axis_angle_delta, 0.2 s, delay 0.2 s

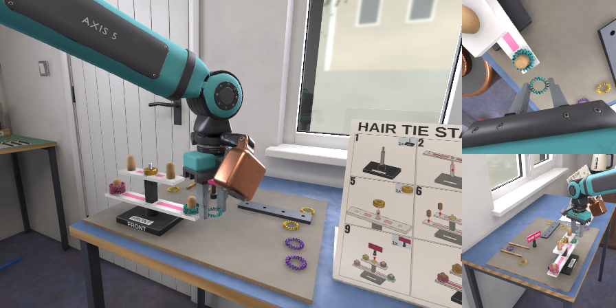R 531 -341 839, 0 -1 -100, 91 -42 0, 37. Camera 124 -531 1059, 91 35 -23, 36 -93 3

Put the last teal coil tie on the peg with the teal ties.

position: 0.6 4.5 4.9; rotation: 0.44 -0.13 0.89 1.2; gripper: 3.3
